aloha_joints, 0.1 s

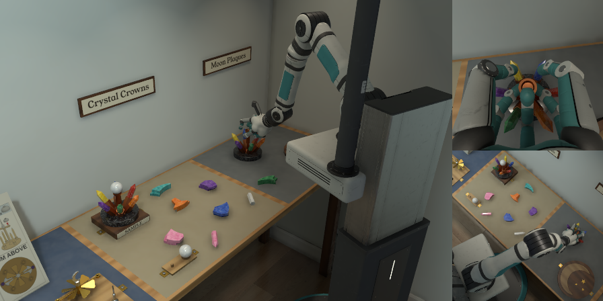R joints 5 51 112 -21 -35 152, 700 1 915, 75 15 -64, -41 -66 -63, 35, tips 0 -41 147, 38 -12 147, 10 11 147, 12 -17 103, -13 -5 147. Torso joints 798. Camera -797 1010 1776, 76 -45 -47, -51 -86 1
[0.081, 0.897, 1.961, -0.371, -0.607, 2.661, 0.22, 0.000, -0.041, 0.147, 0.038, -0.012, 0.147, 0.010, 0.011, 0.147, 0.012, -0.017, 0.103, -0.013, -0.005, 0.147, 0.798]

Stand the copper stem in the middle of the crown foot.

[0.083, 0.907, 1.959, -0.368, -0.614, 2.657, 0.13, 0.000, -0.041, 0.147, 0.039, -0.013, 0.147, 0.002, 0.003, 0.141, 0.012, -0.017, 0.104, -0.003, 0.000, 0.141, 0.798]
